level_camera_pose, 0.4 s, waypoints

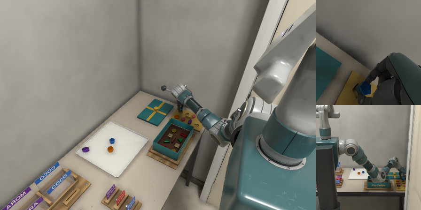R 175 784 954, 1 100 0, 49 -1 87, 13, tips 15 27 125, 15 64 125, 6 45 65, -10 42 59, -22 41 53. Base. Camera 1628, 2 63 78, 100 -4 0
R544696488501600500549499587013t500500500i500500500m500500500r500500500l500500500 B500500500

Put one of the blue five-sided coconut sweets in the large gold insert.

R544700489501600500548500588000t501507498i501492498r500499501l501499500
